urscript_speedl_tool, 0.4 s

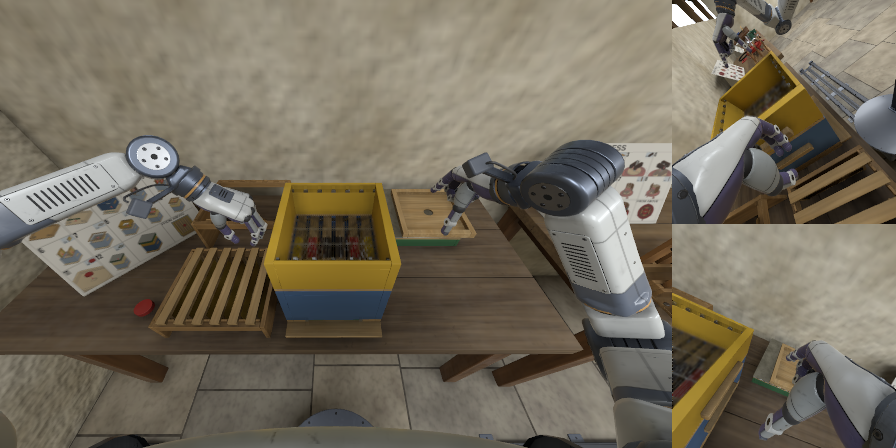R 227 325 367, -25 95 16, 6 -15 99, 71, tips 15 -12 123, 15 103 124, 6 43 74, -10 40 66, -22 39 60. L -211 395 337, 0 100 -1, -100 0 0, 27, tips 15 -26 125, 24 -68 125, 6 -68 125, -10 -40 67, -21 -39 60. Base. Head 0 46. Camera 684, 0 72 70, 100 0 0

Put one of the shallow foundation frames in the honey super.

speedl(in_tool([0.000, 0.000, 0.000, 0.00, 0.00, 0.00]), a=5) # right
rq_move(67) # right
set_thumb([0.000, 0.000, 0.000]) # right
set_index([0.000, 0.000, 0.000]) # right
set_middle([0.000, 0.000, 0.000]) # right
set_ring([0.000, 0.000, 0.000]) # right
set_little([0.000, 0.000, 0.000]) # right
speedl(in_tool([-0.004, 0.015, 0.238, 0.00, 0.00, 0.00]), a=5) # left
rq_move(181) # left
set_thumb([0.000, 0.000, 0.000]) # left
set_index([0.000, 0.000, 0.000]) # left
set_middle([0.000, 0.000, 0.000]) # left
set_ring([0.000, 0.000, 0.000]) # left
set_little([0.000, 0.000, 0.000]) # left
set_base([0.000, 0.000, 0.000])
set_head([0.00, 0.00])
